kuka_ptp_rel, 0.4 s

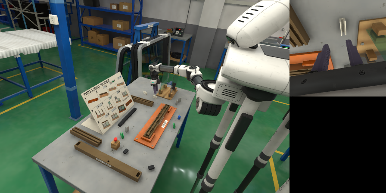R joints 71 93 -106 61 -84 90 -18, 679 -439 85, -22 -2 -97, 12 -99 -1, 36. Torso joints 688. Base. Camera 257 760 804, 34 -78 -53, -89 -45 9

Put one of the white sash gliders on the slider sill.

PTP_REL {A1 -3.60, A2 -2.84, A3 -0.74, A4 -8.80, A5 0.02, A6 -0.33, A7 -0.78}
